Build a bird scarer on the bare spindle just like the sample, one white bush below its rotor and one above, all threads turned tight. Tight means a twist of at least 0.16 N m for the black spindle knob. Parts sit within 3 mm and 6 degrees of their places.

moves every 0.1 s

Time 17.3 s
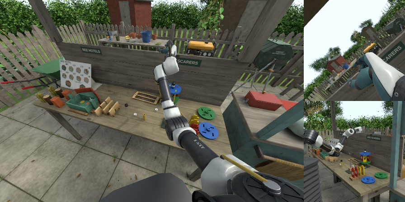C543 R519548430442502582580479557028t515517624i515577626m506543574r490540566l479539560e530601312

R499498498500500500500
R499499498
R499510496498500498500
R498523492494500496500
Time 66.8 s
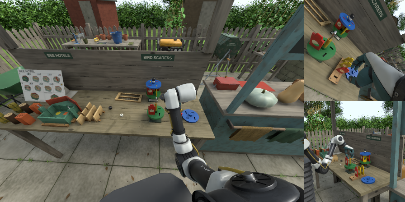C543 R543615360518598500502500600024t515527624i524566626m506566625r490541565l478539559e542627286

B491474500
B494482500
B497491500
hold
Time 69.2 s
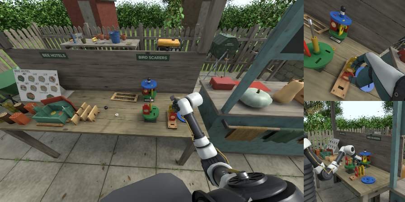C543 R542635373479598500503500600024t515527624i524566626m506566625r490541565l478539559e570625279

hold
R499506499t500505500i500494500m500495500
R499513499
R500518499500501500500t500505500i500493500m500495500
R500516500t500504500i500493500m500495500
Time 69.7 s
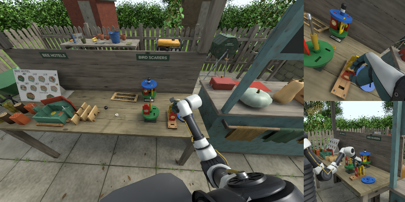C543 R542640373479598500503500600014t515532624i524561626m506562625r490541565l478539559e569626277

R500510499t500504500i500493500m500495500
R499504499t500504500i500493499m500495500
Rt500505500i500494499m500495500
Rt500499500i499498499m500495500
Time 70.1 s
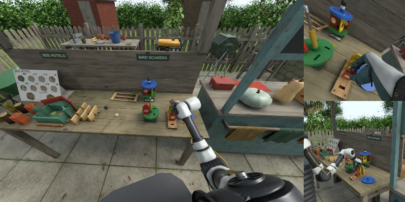C543 R543643373479598501504500600005t515534625i525554626m506556626r490541565l478539559e569627276

Rt500502499i499498499m500499499
Rt501508498i499497499m500499499l501501500
Rt501513496i499495498m499498498r500500497l501501498
Rt501514496i498493498m499495498
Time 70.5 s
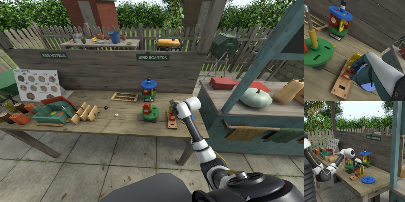C543 R543643373479598501504500600004t515535625i524554626m506555625r490541565l479539559e569627276

Rr500500497l501500497
Rr500500497
R499498499l500500498
R500495499r500500497l500500498
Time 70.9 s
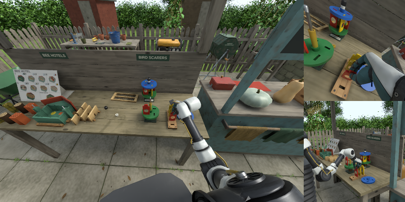C543 R543643373479598501504500600004t515535625i524553626m506555625r490541561l479539555e569627276

R499486500
R498476500r500501497l500501498
R491470501
R483469502
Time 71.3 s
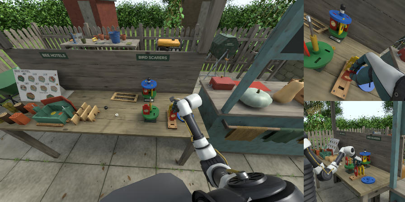C543 R542636373479598501504500600003t515536625i524553626m506555625r490541558l479540553e568626279

R469467506r500501498l500501498
R459466510500499500500
R454465514
R455466518
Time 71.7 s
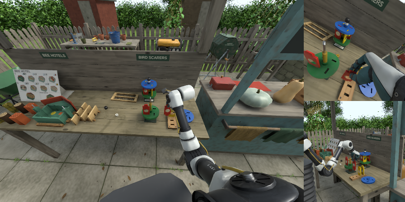C543 R529624377479598501503500600003t515536625i524553626m506555625r490542556l478541551e549625289

R456472523500499499500
R456481527
R459492526500499500500
R465500522
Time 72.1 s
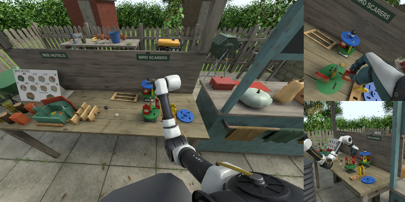C543 R513617386480598500502501600003t515536625i524553626m506555625r490542556l478541551e529616298

R478508513
R489511505501500500500
R498509500
R500505498
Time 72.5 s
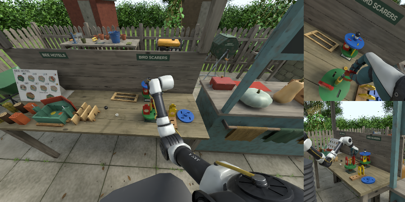C543 R507621390479598500502501600003t515536625i524553626m506555625r490542556l478541551e525615298

hold
hold
hold
R499499499501503501500
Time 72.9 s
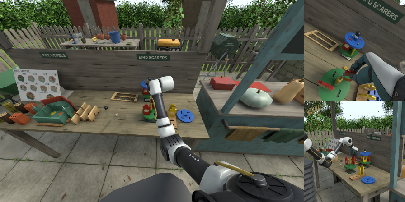C543 R507621390479598500502500600003t515536625i524553626m506555625r490542556l478541551e525616297

R500500500502506502500
R500501499502507502500
R500500499501505501500
R499500499
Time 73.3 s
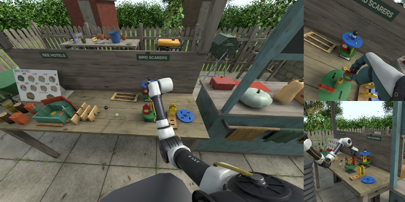C543 R507622390477597504510499600003t515536625i524553626m506555625r490542556l478541551e524617296

R500500499
R500502499
R500503499
R499504499
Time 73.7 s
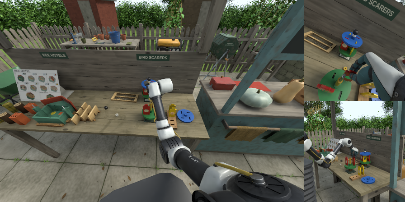C543 R507624390477597504510499600003t515536624i524553626m506555625r490542556l478541551e524617295

R499503498
hold
hold
hold
R499502499
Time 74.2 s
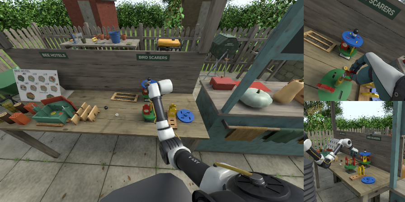C543 R507625390477597504510499600003t515536625i524553626m506555625r490542556l478541551e524617295

R499506499
R500506499
hold
Rt500512496m500495497r499501499l500501500
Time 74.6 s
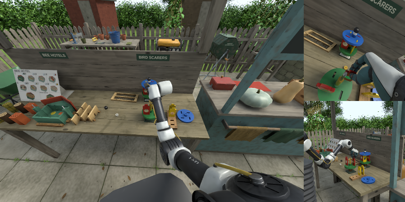C543 R507627390477597504510499600003t515536624i524553626m506555625r490542556l478541551e525618294

hold
hold
Rt501506499i499497499m500497499
R499497499t501500500i500501500m500499500r501499500l500499500
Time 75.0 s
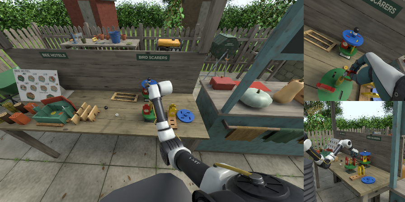C543 R507627390477597503510499600004t514535625i524553626m506555625r490543556l478542551e525618294

Rt500498500i500502500m500502500
R499495499t500496500i500504500m500504500
R500485498501500499500t500490499i500513499m499511499r500499502l501500501
R503475497500500497500t500492500m500509500r500499504l501498503
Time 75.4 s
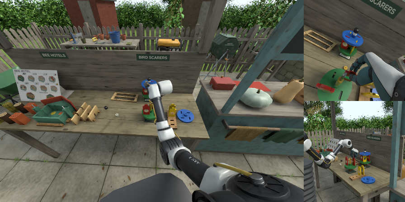C543 R507625390478597504510498600014t514530625i524559626m506560625r491542556l478541551e524618295

R515481495499499491500t501496500i500508500r499499507l501498505
R528496493498498485500t501500500i500502500l500499503
R538509491498498480500r500499504l500500502
R541514490498498478500t500501500r500499503l500500502
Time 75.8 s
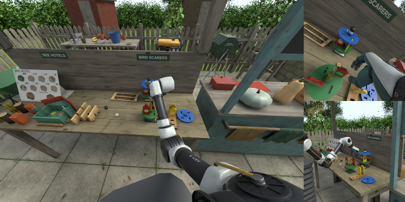C543 R517622388494600502508498600025t515526624i524567625m506566625r490540563l478540556e526617296

R540515489498498477500r500500502
R540516489498498478500r500500502
R538516490498498478500l501500502
R537517491498498479500r500500501
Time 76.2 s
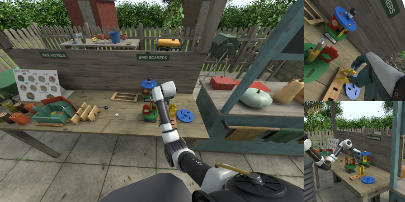C543 R534629385523597500505499600024t515527625i524566625m506566625r490540566l478539558e531621293

R527516493498498485500
R517515495499499490500l500500501
R507511497
R502507498
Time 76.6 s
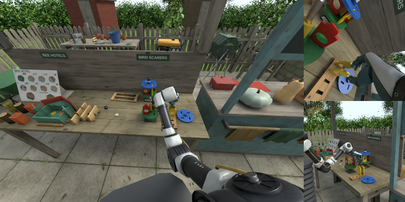C543 R542635383537593499503500600024t515527625i524566625m506566625r490540566l479539559e533624289

hold
hold
hold
R500505498t500505500i500495500m500495500
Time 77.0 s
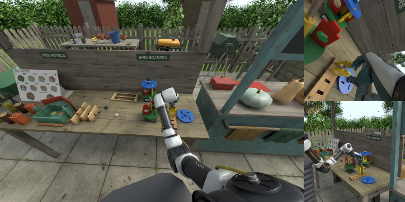C543 R542636383538593499503500600024t515527625i524566625m506566625r490540566l479539559e534624289

R500512498
R501518498t500505500i500495500m500495500
R500515499t500505500i500495500m500495500
R500510499t500505500i500495500m500495500
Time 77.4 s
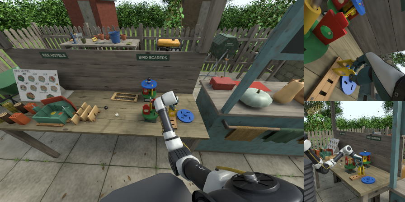C543 R543642383538593499503500600010t515534625i524560626m506559625r490540566l479539559e535625287

Rt500505500i500495500m500495500
Rt500505500i500495500m500495500
Rt500500499i500494500m500499500
Rt500504498i500498499m500498499
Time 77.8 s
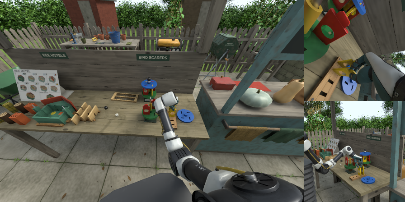C543 R543643383538593499503500600006t515535625i524555626m506556626r490540566l479539559e535626287

R500499498t501509497i499498498m500497498r500501498l500500499
Rt501515496i499497498m500495498r500500497l501500497
Rm499495497r500500497
R499498499t501512496i499494498r500500497l501501497
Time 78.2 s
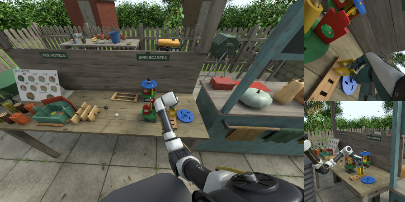C543 R543643383537593499503500600004t515538624i524556626m506556625r490540563l479539557e535626286

Rt501511496m499494497r500500497
R499497499r500500497l500500498
R499494499r500500497l500500498
R499484499
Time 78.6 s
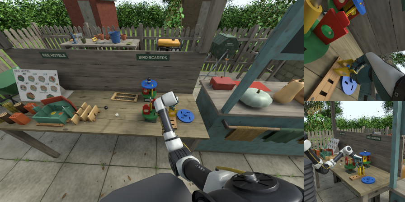C543 R543642383537593499503500600003t515537624i524556625m506556625r490540559l479540554e535626286

R499475498500499500500r500501497l500501498
R496475494500494500500
R493483488500488500500
R490491484500482500500r499501499l500501498
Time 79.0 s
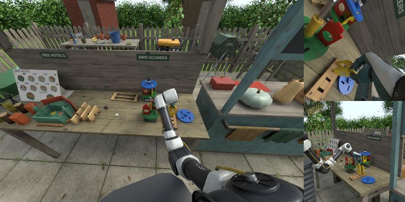C543 R541635381537593503493500600003t515537624i524556625m506556625r490541557l479541552e535625287

R489496481500479500500
R489498481500478500500
R489499481500478500500r500501499
R488499481500478500500
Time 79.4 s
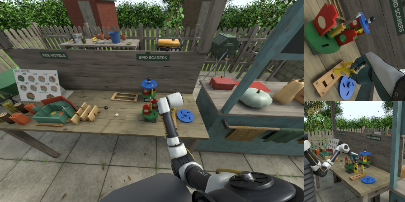C543 R537635374535593513465500594003t515537624i524556625m506556625r490542556l478542551e538629280

R487498481500478500500
R486496482500478500500
R485494483500478500500
R482491485500478500500
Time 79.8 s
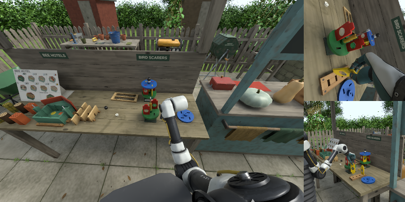C543 R532634368530592523440500580003t515537624i524556625m506556625r490542556l478542551e541631275

R479487487500478501500
R474480491500478501500
R470475495499478500500
R469473500499478500500
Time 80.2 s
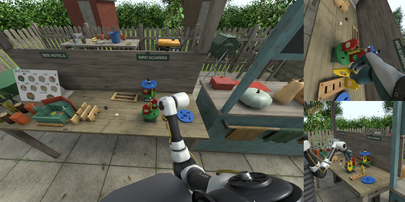C543 R522627366522593530419500559003t515537624i524556625m506556625r490542556l478542551e539630278

R471475504500478500500
R476479507500478500500
R480483508500478500500
R484486510500478501500
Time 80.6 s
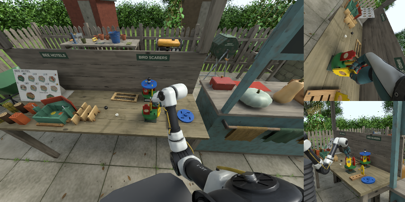C543 R513620369513593535406501533003t515537624i524556625m506556625r490542556l478542551e537626287

R485488511500478501500
R486491512500479501500
R487495511500480500500i498493497r500501500
R490503507500485500500
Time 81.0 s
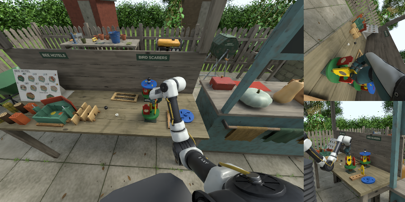C543 R507617373503593537400500507003t515537624i524556625m506556625r490543556l478542551e539620295

R494510503500491500500
R497511500
R500507499
R500502499
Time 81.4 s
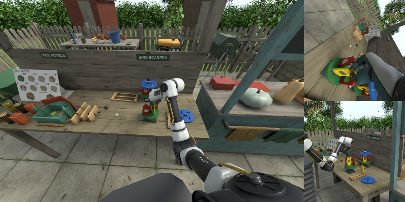C543 R506621374501593537400500502003t515537624i524556625m506556625r490543556l478542551e540620295

hold
hold
hold
R499501499501500500500
R498504500
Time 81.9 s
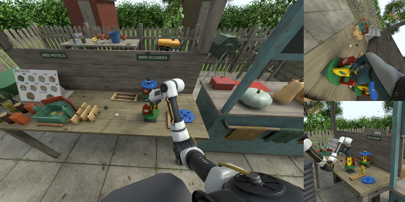C543 R506622374501593537400500502003t515537624i524556625m506556625r490543556l478542551e540620295

R498506499
R499505499
R500503499
R500502499
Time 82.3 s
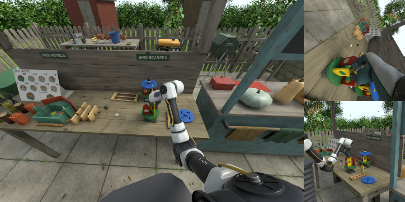C543 R506624374501593538400500502003t515537624i524556625m506556625r490543556l478542551e540621294

hold
hold
hold
R499504499
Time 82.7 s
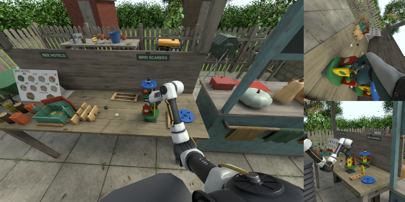C543 R506625374501593538400500502003t515537624i524556625m506556625r490543556l478542551e540621294

R499508498
R499508498
hold
hold
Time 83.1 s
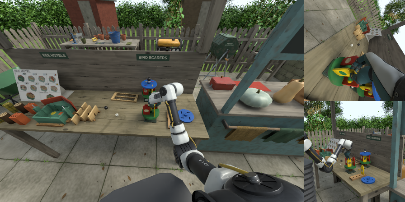C543 R506627374501592538400500502003t515537624i524555625m506556625r490543556l478542551e540622293

hold
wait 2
Rt501508497i499496498m500496498
R499498499t500503499i500499499m500499499
Rt500499500i500501500m500501500
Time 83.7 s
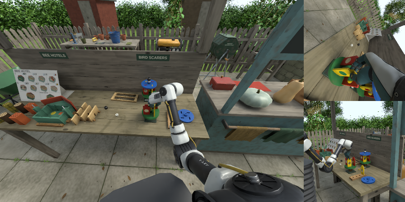C543 R506627374501593538400500502005t515536624i524556625m506556625r490543556l478542551e540622293

R499496499t500497500i500503500m500503500
R500485499t500495500i500505500m500505500
R500474498500501500500t500491500i500509500m500510500r500498503l500499504
R504474494499507502500t500493500m500508500r500497504l500499503
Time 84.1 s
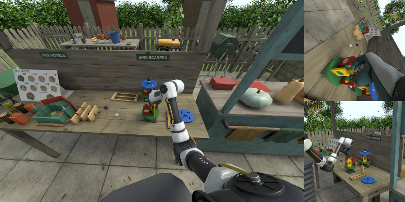C543 R506622374501593538400500503019t515529624i524563625m506564625r490542558l478541553e540621294

R508486488498514503500r500498506l501498505
R512496485497519504500m500501500r500499503l500500503
R513501484496521504500r500500502l500500503
R515502487496522504500r500500502l500500503
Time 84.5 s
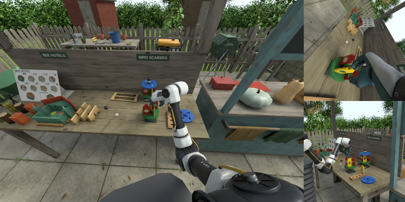C543 R511620369505594533404495527024t515527624i524566625m506567625r490540562l478540557e543624290

R517503490496522504500l500500502
R520503496496521504500r500500502
R523503499496521504500r500500502l501500501
R525502504496521504500r500500502
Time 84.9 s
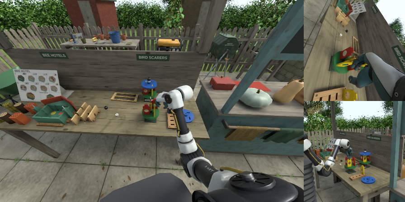C543 R520622368508596526416492553024t515527624i524566625m506566625r490540565l478540559e548627286

R527502507496521504500
R528502511496522504500l500499501
R529502513496522504500
R528502515496521504500
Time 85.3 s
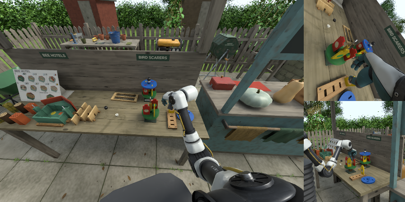C543 R530623372508598518434492575024t515527624i524566625m506566625r490540566l479539560e557626285

R528502517496521504500
R524503518496521504500
R521504519496521504500
R516505519497521504500
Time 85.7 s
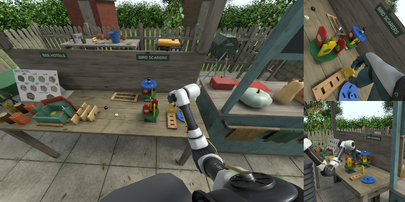C543 R539626379507599510458494590024t515527624i524566625m506566625r490540566l479539560e561623288

R513506520497522504500
R508508521497521504500
R505508522496521504500
R502509521496520504500
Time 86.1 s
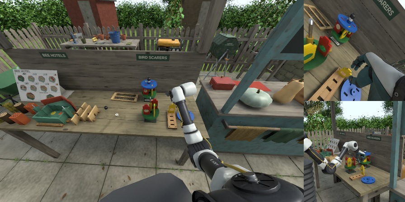C543 R543629388503600504485497599024t515527624i524566625m506566625r490540566l479539560e556621293

R502510520497520503500
R501512514498515502500
R501512509499509501500
R500509503499504501500
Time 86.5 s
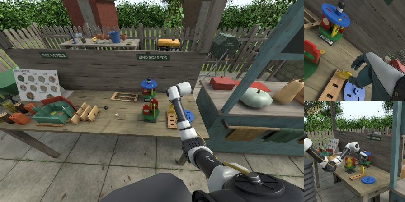C543 R543634393500600500503500600024t515527624i524566625m506566625r490540566l479539560e550619296

R500505501
hold
hold
hold
R499506498t500504500i500497500m500496500
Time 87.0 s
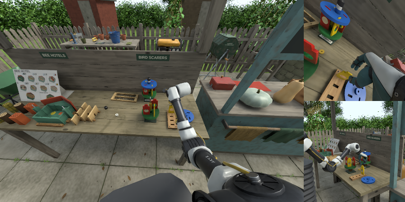C543 R543635393500600500503500600024t515527624i524566625m506566625r490540566l479539560e550619296

R499513498501501499500
R499518497t500504500i500497500m500496500
R499516498t500504500i500497500m500496500
R499510498i500497500m500496500
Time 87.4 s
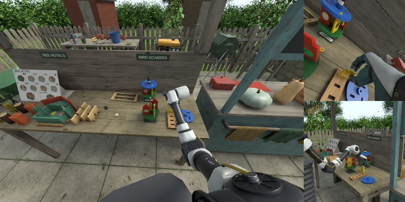C543 R543641393500600501504499600015t515531624i524562625m506562625r490540566l479539560e550621294

Rt500504500i500497500m500495500
Rt500504500i500496500m500495500
Rt500504500m500495500
Rt500504500i500496500m500495500
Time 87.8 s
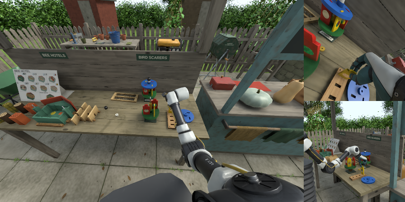C543 R543643393500600501504499600007t515535624i524558625m506556625r490540566l479539560e550621293

R500499499t500499500i500496500m500501500
hold
Rt500504499i499500500m500497499
Rt501510497i499499499m500494498r500500499l500500499
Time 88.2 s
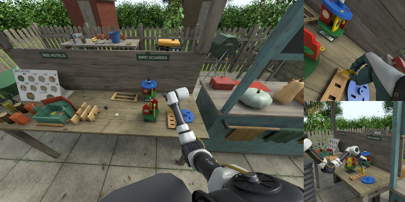C543 R543643393500600501504499600006t515534625i524556625m506556625r490540566l479539560e550621293

Rt501513496i499497498m500493497r500500497l501500497
R499497499t501513496i499495498
R499494499r500500497l501501497
R499484499r500500497l501500497
